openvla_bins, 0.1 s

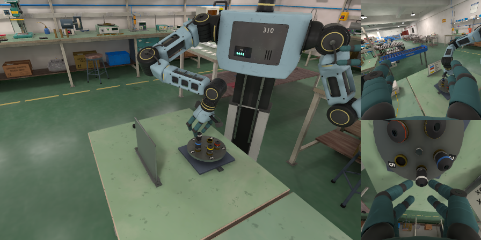R 72 40 891, -24 67 70, -76 32 -57, 28, tips 19 -22 131, 19 22 131, -19 22 131, -19 -21 131. L 450 -153 507, -100 5 1, -1 -37 93, 112, tips 19 66 131, 19 -66 131, -19 -66 131, -19 66 131. Base. Camera 596, 2 -86 -51

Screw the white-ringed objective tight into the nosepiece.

127 129 126 127 91 107 64 128 128 128 128 128 128 128 128 128 128 128 128 128 128 128 128 128 128 255 128 128 128 128 128 128 128 128 128 128 128 128 128 128 128
